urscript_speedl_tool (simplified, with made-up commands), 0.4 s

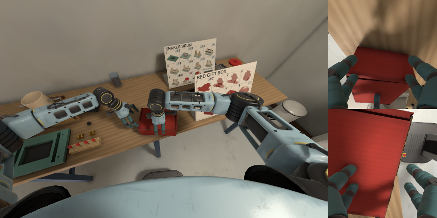R -27 552 267, 0 100 1, 14 1 -99, 83, tips 19 -51 131, 19 48 132, -19 48 132, -19 -52 131. L -173 563 313, 39 92 2, -13 4 99, 83, tips 19 50 131, 19 -50 131, -19 -52 131, -19 50 131. Base. Head -5 56. Camera 652, 0 83 56, 100 0 0

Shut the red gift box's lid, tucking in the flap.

right: speedl(in_tool([0.000, -0.002, 0.004, 0.00, 0.00, 0.00]), a=5)
right: rq_move(69)
right: set_thumb([0.000, 0.000, 0.000])
right: set_index([0.000, 0.000, 0.000])
right: set_middle([0.000, 0.000, 0.000])
right: set_ring([0.000, 0.000, 0.000])
left: speedl(in_tool([0.000, 0.000, 0.000, 0.00, 0.00, 0.00]), a=5)
left: rq_move(64)
left: set_thumb([0.000, 0.000, 0.000])
left: set_index([0.000, 0.000, 0.000])
left: set_middle([0.000, 0.007, 0.000])
left: set_ring([0.000, 0.000, 0.000])
set_base([0.000, 0.000, 0.000])
set_head([0.00, 0.00])
